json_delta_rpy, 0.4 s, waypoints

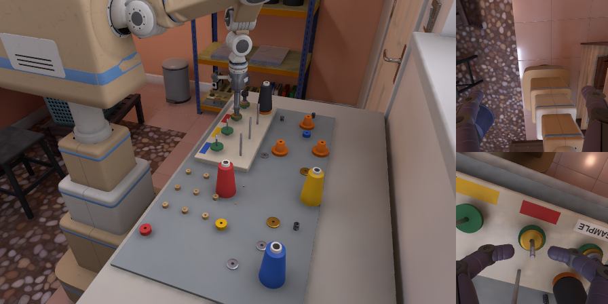R 202 -474 927, 0 0 -100, 96 29 0, 39, tips 0 -29 130, 0 26 131. L 455 133 1057, 0 0 -100, 0 -100 0, 126, tips 0 75 146, 0 -74 147. Base. Camera -722 -784 1480, 75 28 -60, 35 -94 0

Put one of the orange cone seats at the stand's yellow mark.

{"right": {"position": {"x": -30.7, "y": -50.1, "z": 51.7}, "rotation": {"roll": 0.0, "pitch": 0.1, "yaw": 0.5}, "grip": 0.33, "thumb": {"thumb_x": 0.0, "thumb_y": -1.3, "thumb_z": 0.0}, "index": {"index_x": 0.0, "index_y": 2.1, "index_z": -0.1}}, "left": {"position": {"x": -0.2, "y": 0.5, "z": 0.0}, "rotation": {"roll": -0.1, "pitch": -0.1, "yaw": 0.0}}}
